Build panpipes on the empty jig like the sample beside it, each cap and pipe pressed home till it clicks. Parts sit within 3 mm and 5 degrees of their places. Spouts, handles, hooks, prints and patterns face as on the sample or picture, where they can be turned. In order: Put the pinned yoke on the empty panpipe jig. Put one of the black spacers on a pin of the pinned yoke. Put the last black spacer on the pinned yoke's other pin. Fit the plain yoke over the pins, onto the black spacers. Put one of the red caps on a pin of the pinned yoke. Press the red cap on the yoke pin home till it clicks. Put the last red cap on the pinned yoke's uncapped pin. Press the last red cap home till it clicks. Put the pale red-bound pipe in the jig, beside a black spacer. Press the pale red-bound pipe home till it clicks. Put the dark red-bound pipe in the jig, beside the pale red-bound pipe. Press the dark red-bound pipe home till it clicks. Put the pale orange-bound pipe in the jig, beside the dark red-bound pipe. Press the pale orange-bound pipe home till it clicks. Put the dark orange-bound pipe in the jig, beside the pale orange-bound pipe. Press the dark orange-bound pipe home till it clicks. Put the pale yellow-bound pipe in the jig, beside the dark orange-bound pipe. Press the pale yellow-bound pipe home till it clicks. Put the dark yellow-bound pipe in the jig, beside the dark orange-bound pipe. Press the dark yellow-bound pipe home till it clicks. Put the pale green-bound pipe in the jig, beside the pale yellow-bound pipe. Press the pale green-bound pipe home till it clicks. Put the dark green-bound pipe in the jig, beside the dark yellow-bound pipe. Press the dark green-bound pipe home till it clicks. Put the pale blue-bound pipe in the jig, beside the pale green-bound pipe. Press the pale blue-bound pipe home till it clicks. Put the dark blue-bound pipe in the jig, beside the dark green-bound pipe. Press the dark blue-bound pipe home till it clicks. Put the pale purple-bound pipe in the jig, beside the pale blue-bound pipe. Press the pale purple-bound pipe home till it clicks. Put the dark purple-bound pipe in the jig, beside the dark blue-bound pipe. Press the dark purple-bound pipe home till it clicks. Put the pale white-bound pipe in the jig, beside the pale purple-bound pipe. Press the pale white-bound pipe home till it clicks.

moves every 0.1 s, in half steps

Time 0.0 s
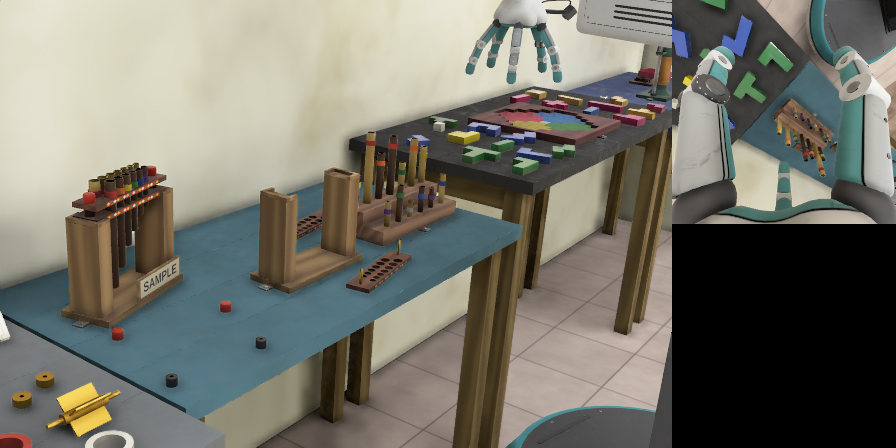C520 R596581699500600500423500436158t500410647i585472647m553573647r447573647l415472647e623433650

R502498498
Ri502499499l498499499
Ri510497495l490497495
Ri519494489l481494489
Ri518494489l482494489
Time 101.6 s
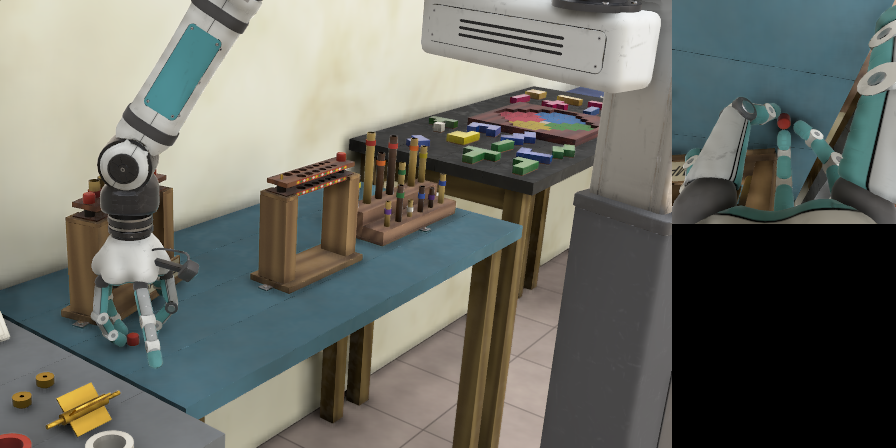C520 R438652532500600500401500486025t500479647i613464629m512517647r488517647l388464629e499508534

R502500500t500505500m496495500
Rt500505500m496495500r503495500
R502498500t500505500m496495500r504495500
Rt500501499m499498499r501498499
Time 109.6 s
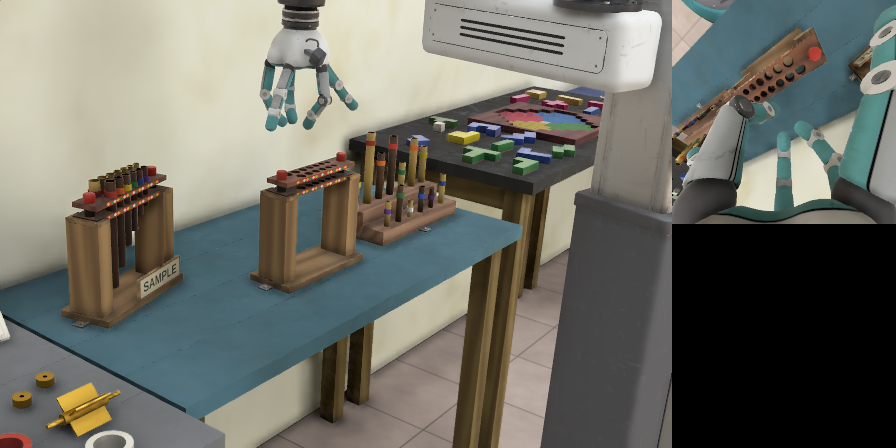C520 R491591613500600499418500557029t500478646i612464629m513518647r487519647l389464631e535443578

R562496582502494500500t500501500m499499500r501499500
R559496583500494500500t500501500r501499500
R559496583500496498500t500504499i497501503m498497499r502497499l499500499
R560496581500496498500t500509496i495502504m496493496r505493496l502501502
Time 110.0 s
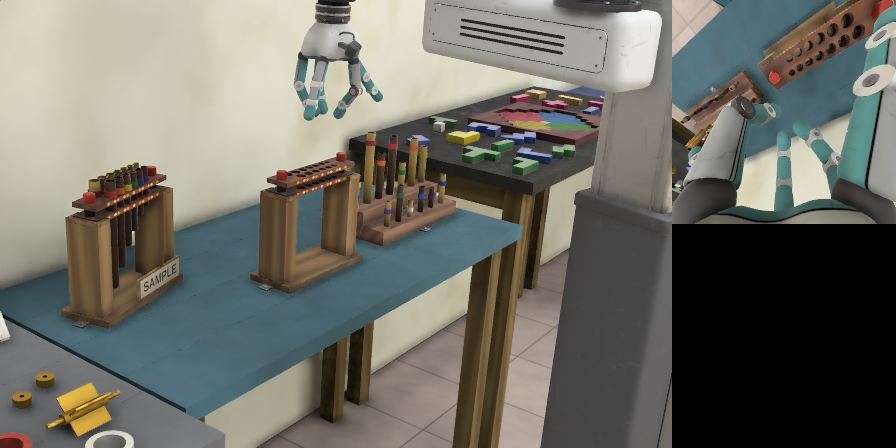C520 R504590632500600500416500554025t500480646i612464630m512516646r488517646l390464632e543444588

R560496581502494500500t500499500i500500499m500499500r500499500l497499497
R562496582502494500500t500501500i501500499m499499500r501499500l498499498
R561496584500494500500t500496503i504499497m502504502r498503502l496498496
R555512576500494498500t500500501i502499499m500501500r500501500l497499497
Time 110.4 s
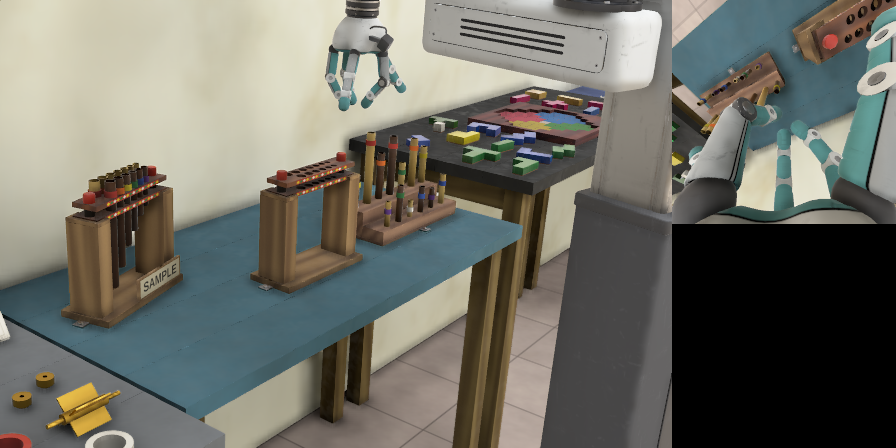C520 R517590650499600499413500550019t500482645i612464630m510514646r490514645l390464632e551447596

R547538566502496498500t500498501m502502501r499502501l497499497
R535550547502498500500
R517546522l497499497
R507532506i501500499
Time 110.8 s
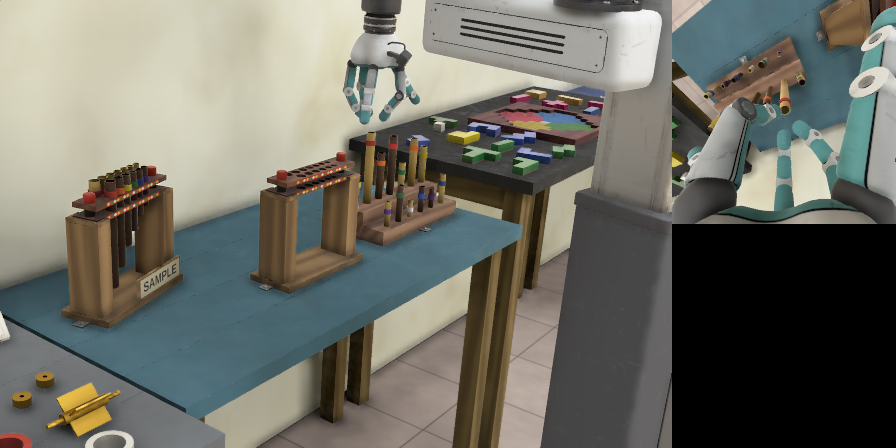C520 R524599661500600500412500548023t500480646i611464630m512515646r489516646l389464631e553456605

R502514498
hold
Ri502499498
hold
hold
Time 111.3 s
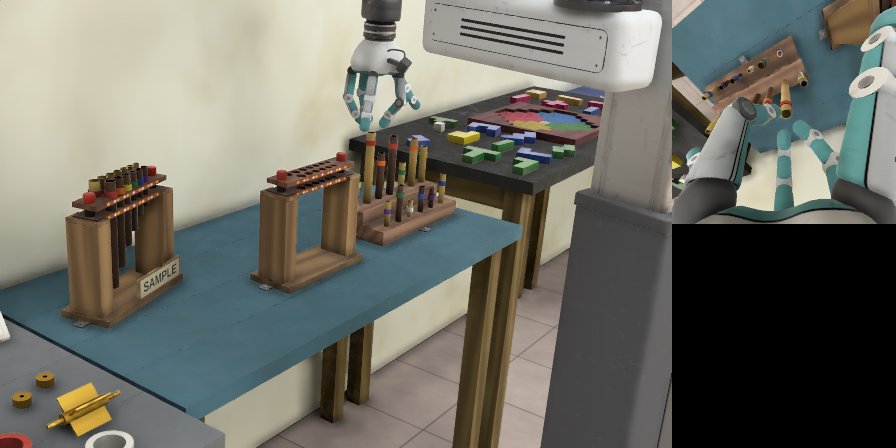C520 R524601661500600500412500548023t500480646i612463630m512516646r489516646l388464630e553458605

Ri501500499
R500498498
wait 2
Ri502499498
hold
R500500498
R501512496i501500499
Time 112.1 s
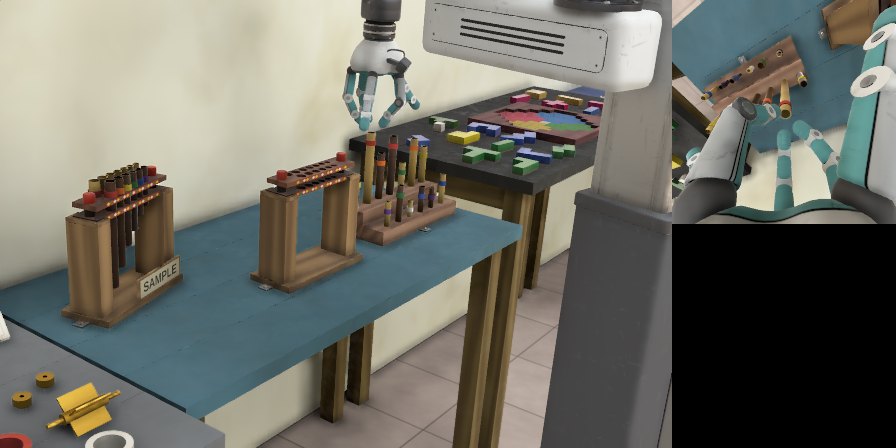C520 R524601661500600500412500548023t500480646i613463629m512516646r489516646l388464630e552458605

R501524496
R501528496
R500524498t500501500m499499500r500499500l499500499
R500514498t500504500m497497500r502497500
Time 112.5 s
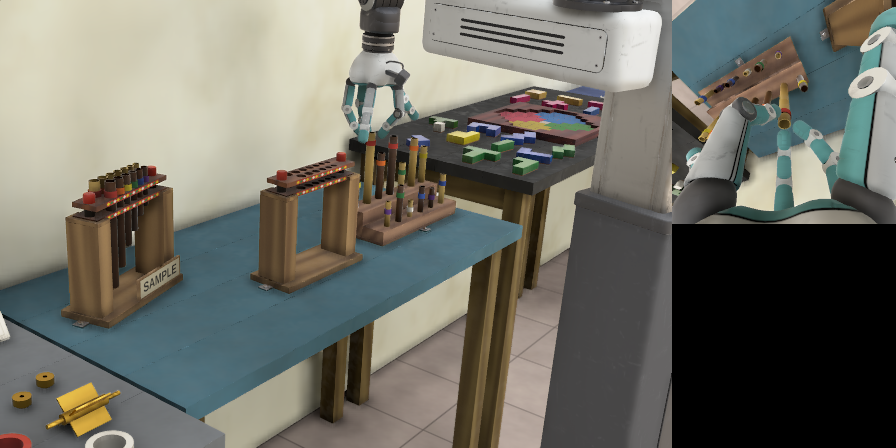C520 R524607660500600500412500548023t500480646i611464631m512516646r489516646l388464630e551462607

R502504498
Rt500504500m497496500r502496500l498499498
Rt500504500m497496500r503496500
Rt500504500
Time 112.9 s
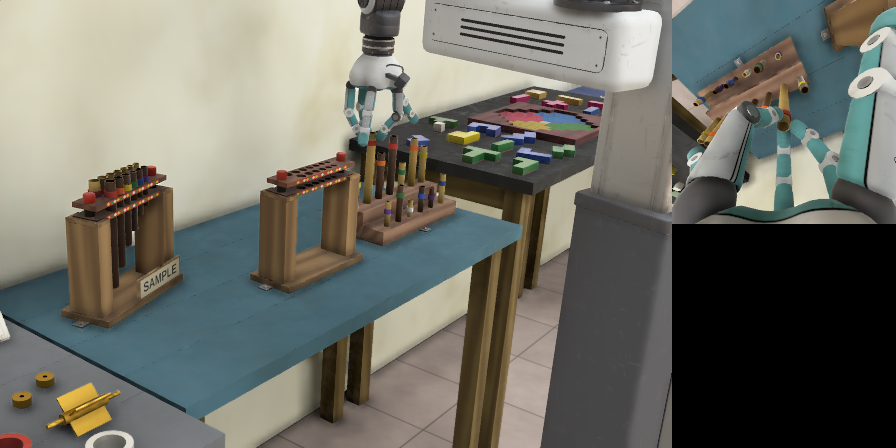C520 R524608660500600500412500548015t500485647i611464631m509512647r491513647l389464631e551462607

Rt500502499m499498499r501499499
Rt500507496i499500500m496494496r504495496l501500501
Rt500512492i496501503m493490493r507491493l505502504
R500496500t500514491i494502505m492489492r508490493l508503507
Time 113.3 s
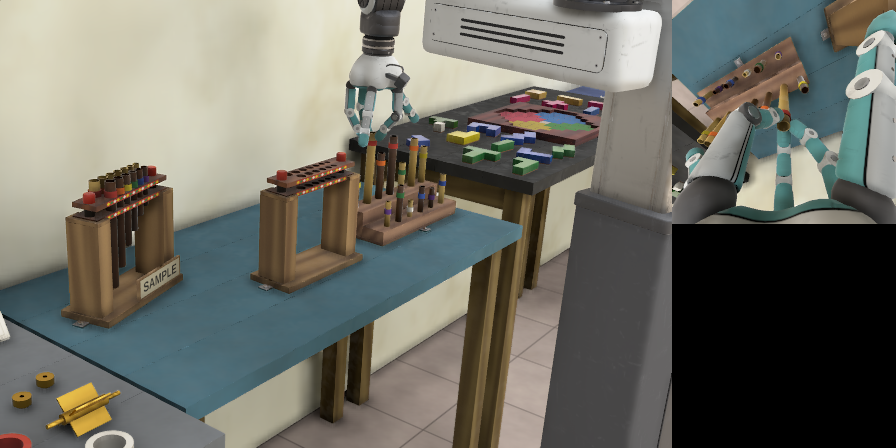C520 R524608660500600500412500548012t500486646i608465634m508511646r492511646l389464631e551462607

R500480500i495502504r508490493
R502458498i497501503l506502505
R502430498i498501501l506502505
R500408498i499500500r507490493l506502504
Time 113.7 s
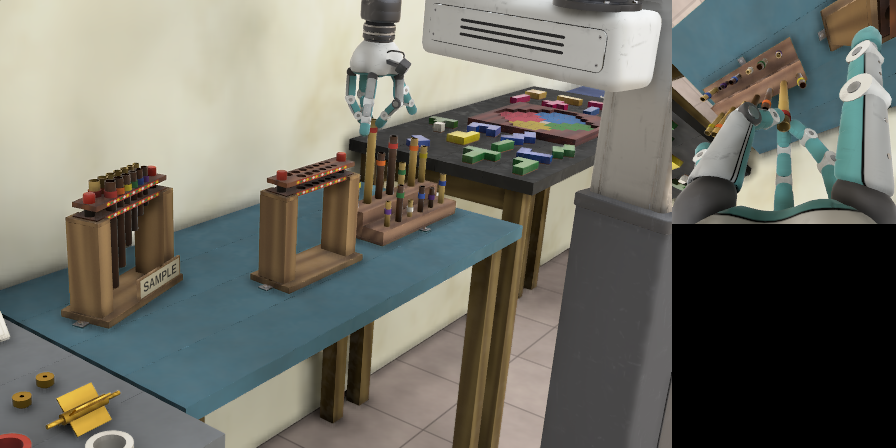C520 R524602660500600500412500548011t500487645i601467639m507511646r492511646l396466637e553456604

R499396494i498500501
R495398487i495501503
R479414465i494502504l504501502
R467430439i495502503m493489493l505501503
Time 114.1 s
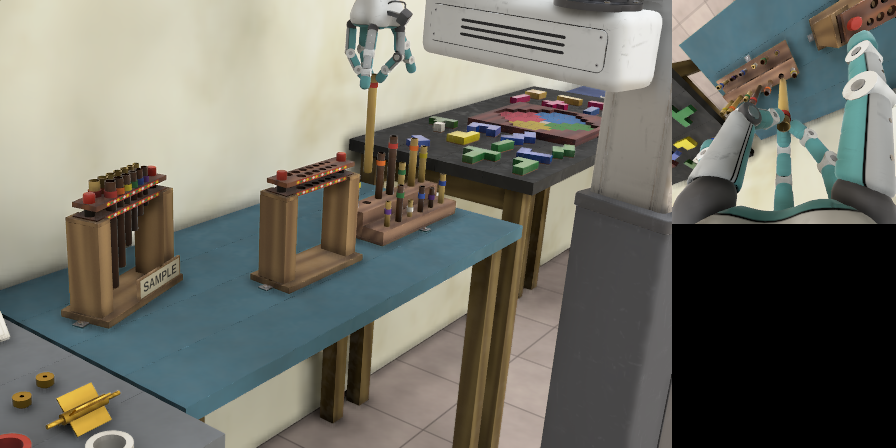C520 R522578657499600501412499548011t500487645i597468642m507511646r492511646l402468641e556442594

R459440425
R456444422l504501502
R456448422i498501501
R456450422
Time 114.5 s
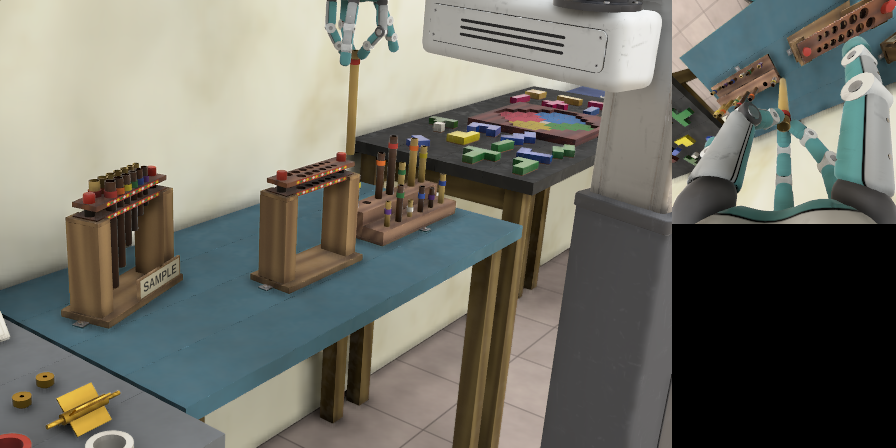C520 R512566640500600501412499548011t500487645i593470644m507511646r492511646l407470644e555431580

R456454420l502501501
R455456418
R453458416
R453460416
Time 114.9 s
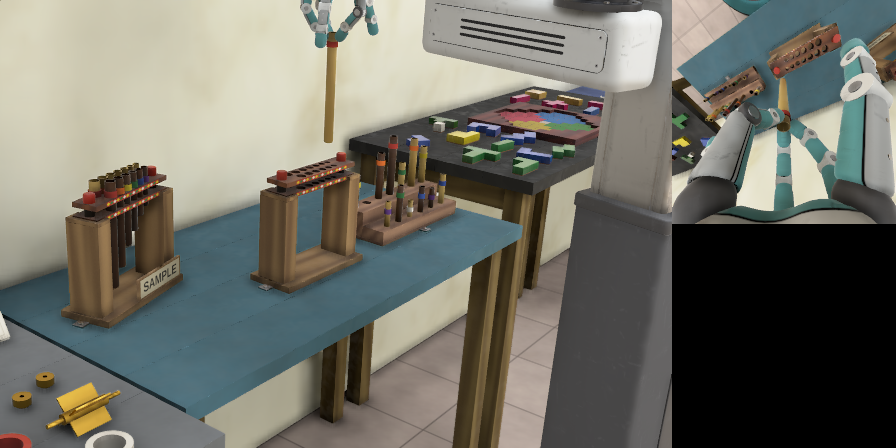C520 R503557624500600501412499548011t500487645i592470644m507511646r492511646l409470644e555425568

R453466416i498500500l502501501
R455476418
R458508425
R465540437i499501501
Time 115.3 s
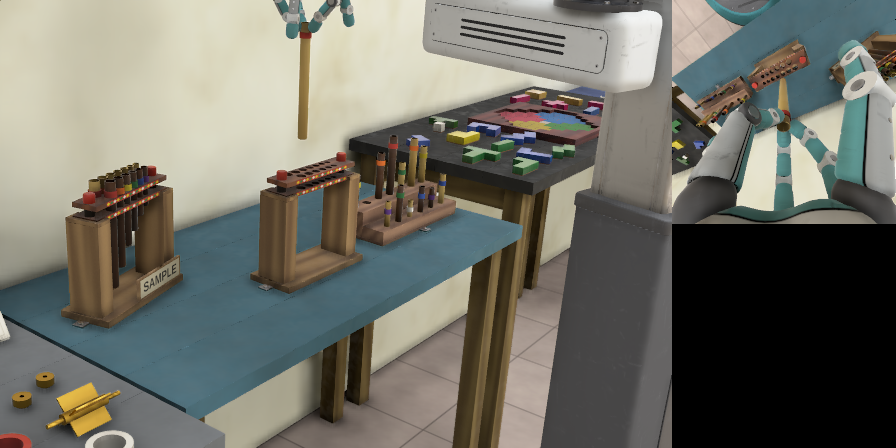C520 R492551605500600501412499548011t500487645i590470644m507511646r492511646l410471645e554422559

R480550461
R493542484
R501524496
hold
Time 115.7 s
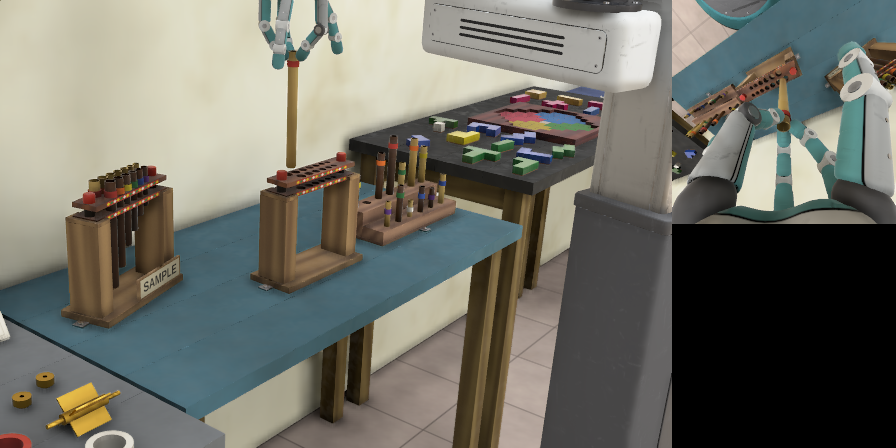C520 R488562598500600500412500548011t500487645i590471645m507511646r492511646l411471645e548425560

hold
hold
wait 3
R504498501
hold
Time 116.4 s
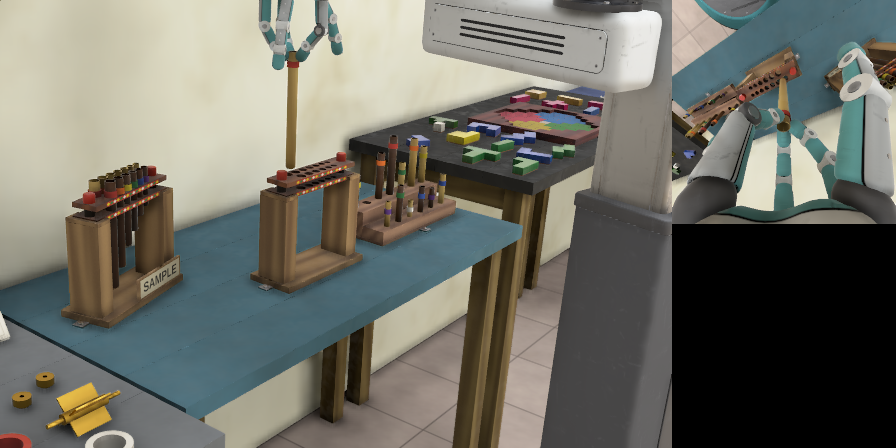C520 R488562598500600500412500548011t500487645i589471645m507511646r492511646l411471645e548425561

Rt500513493m493488492
hold
hold
R502500498
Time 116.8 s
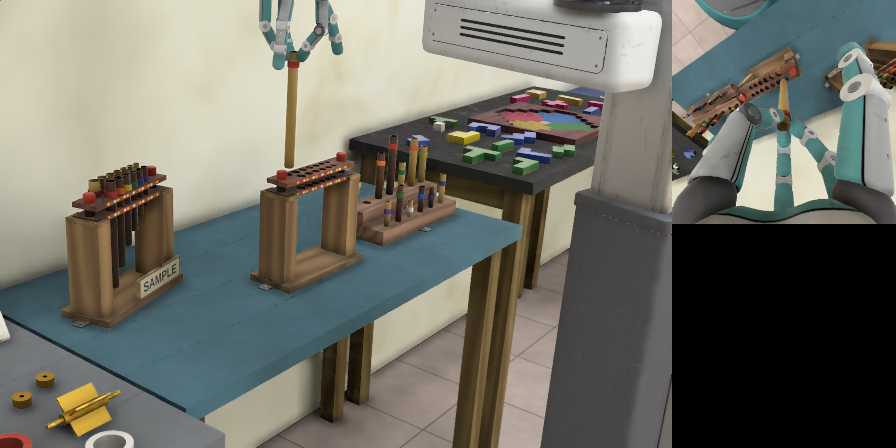C520 R488562598500600500412500548011t500487646i589471645m507511646r492511646l411471645e548425561

R499502496
R497506493
R497506493
R499506496
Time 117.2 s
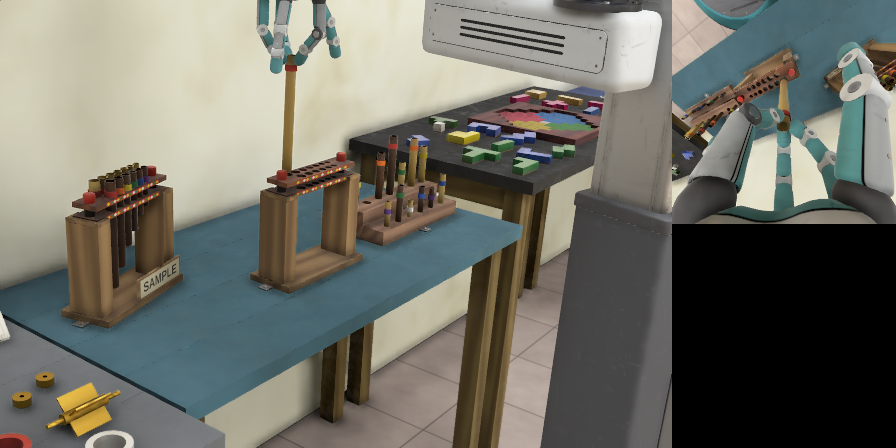C520 R487563597500600500412500548011t500487646i589471645m507511646r492511646l411471645e547426561

R502508498
R504510501
R502510500
R502498498
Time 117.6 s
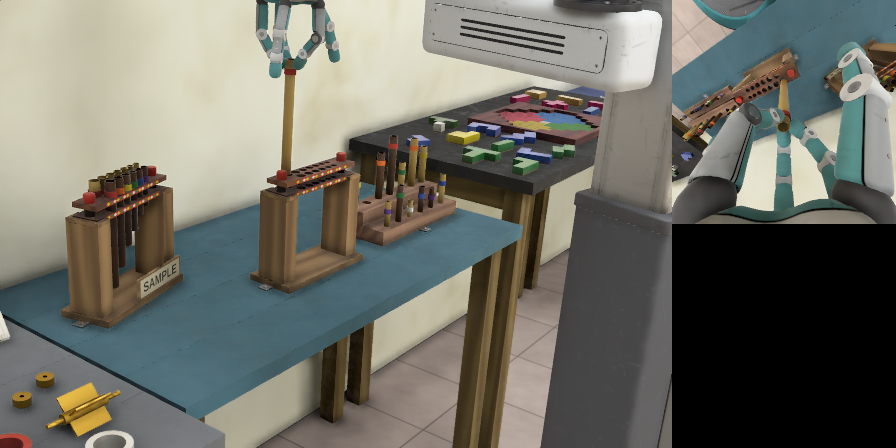C520 R487565597500600500412499548010t500487646i589471645m507510646r492511645l411471645e546427561

hold
hold
R504498501
Rt500514492r507491495
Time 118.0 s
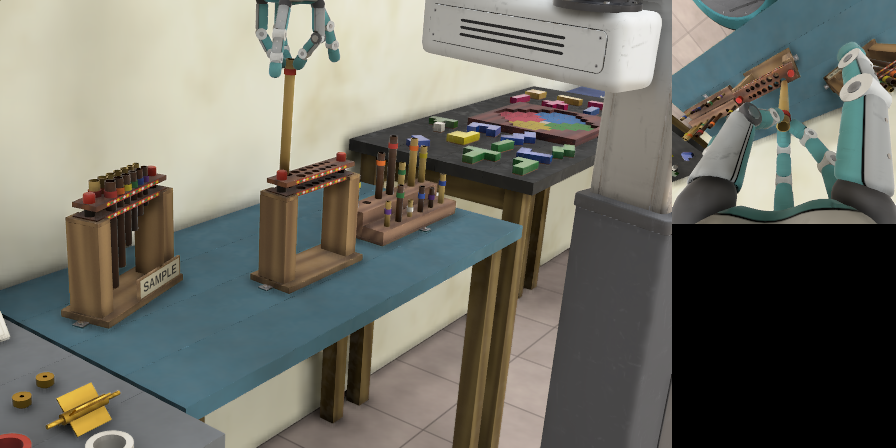C520 R487564597500600500412500548011t500486646i589471645m507510646r492511645l411471645e546426561

hold
hold
R502492500
R502486500
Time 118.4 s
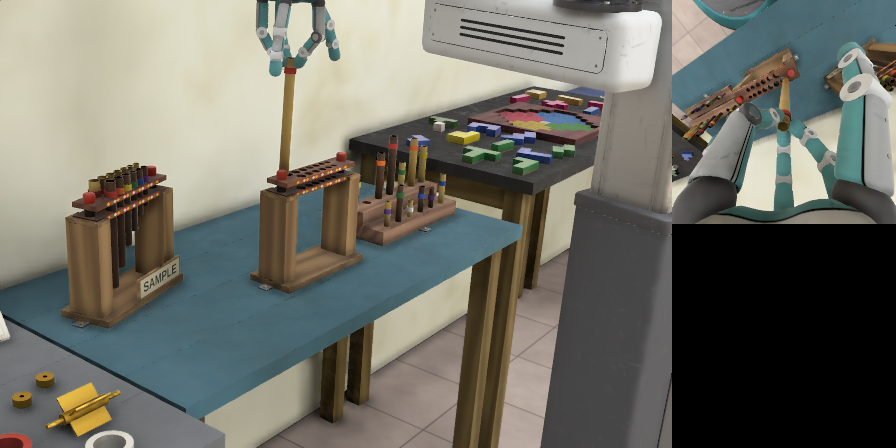C520 R487563597500600500412500548011t500486646i589471645m507510646r492511646l411471645e547426561

R502482500
R504482499
hold
hold
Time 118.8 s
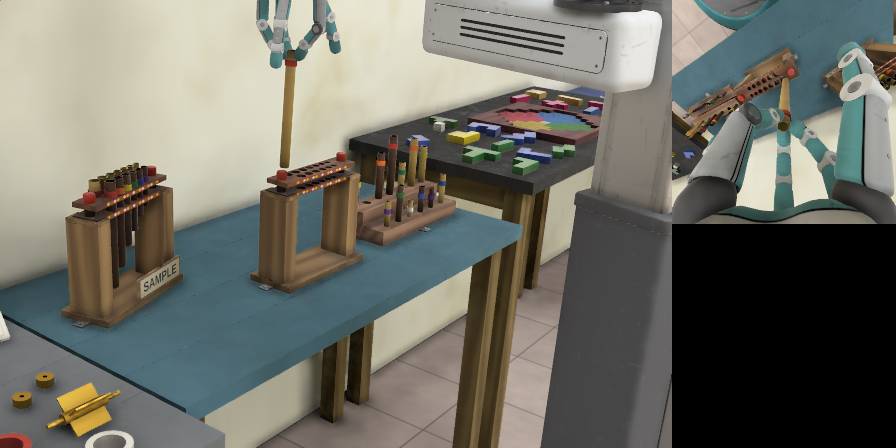C520 R487561597500600500412500548011t500486646i589471645m507510646r492511646l411471645e548425560

R502498500
hold
hold
R504502501
R508506502
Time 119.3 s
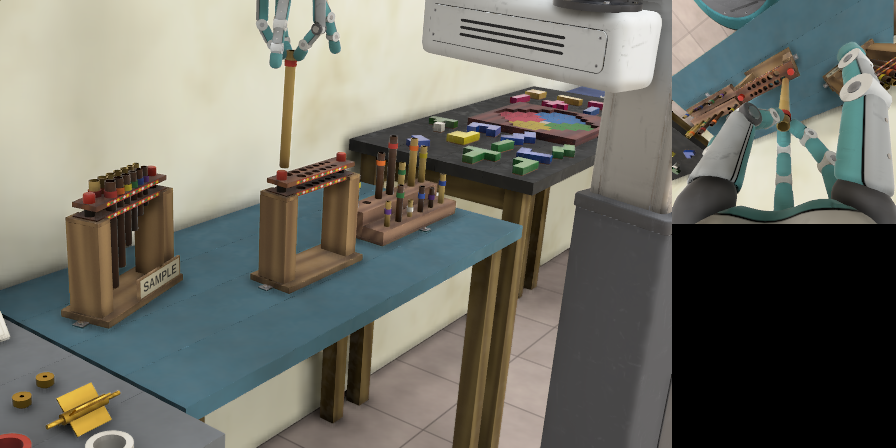C520 R487561597500600500412500548011t500486646i589471645m507510646r492511646l411471645e548425560

R509506504t500514491m494489493r507491493
R507506504
R506508501
R504510499
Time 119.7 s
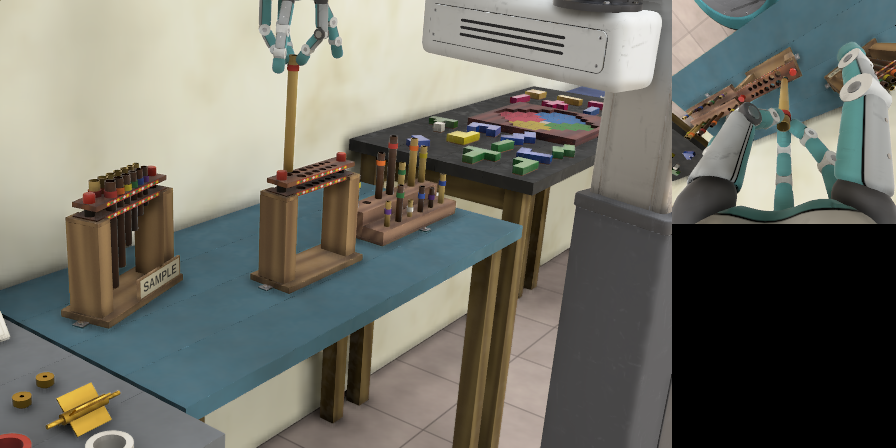C520 R488563598500600500412500548011t500486646i589471645m508510646r492511646l411471645e547426561

R504510499
R504510499
R504510499
R502498500
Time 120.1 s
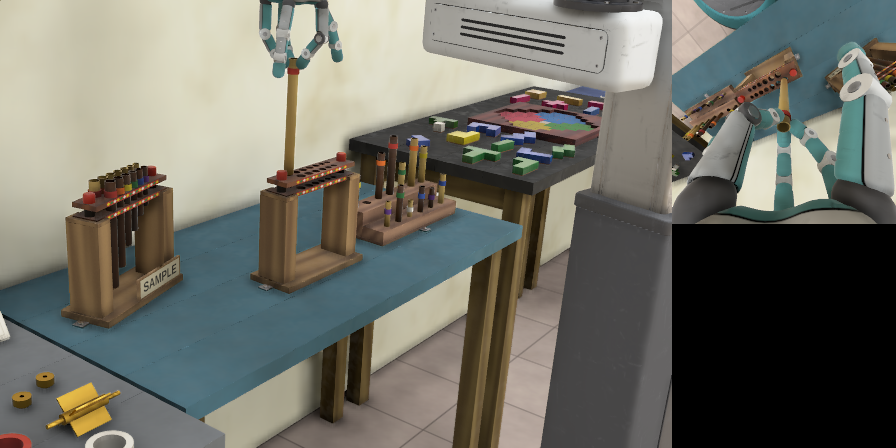C520 R488564598499600500412499548010t500487645i589471645m508510646r492511645l411471645e547426561

hold
hold
R504498499
hold
